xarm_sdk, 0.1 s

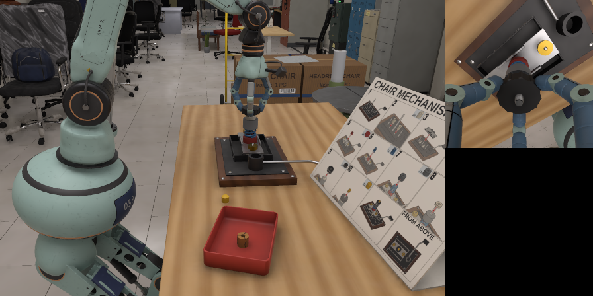R 382 120 993, 0 0 -100, -85 -53 0, 45, tips 0 -30 146, 27 15 146, -26 16 146. Base. Camera 454 -907 1304, -14 91 -39, 99 15 0
arm.set_servo_cartesian([381.7, 120.2, 993.3, 179.9, 0.4, -57.9])
arm.set_gripper_position(270)
arm.move_thumb(0.0, -30.5, 146.3)
arm.move_index(27.3, 15.2, 146.2)
arm.move_middle(-25.7, 15.5, 145.8)
base.move(0.0, 0.0, 0.0)

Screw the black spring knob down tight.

arm.set_servo_cartesian([381.7, 120.2, 994.1, 179.9, 0.4, -56.2])
arm.set_gripper_position(183)
arm.move_thumb(0.0, -25.5, 144.8)
arm.move_index(21.3, 11.7, 144.2)
arm.move_middle(-20.2, 12.0, 143.8)
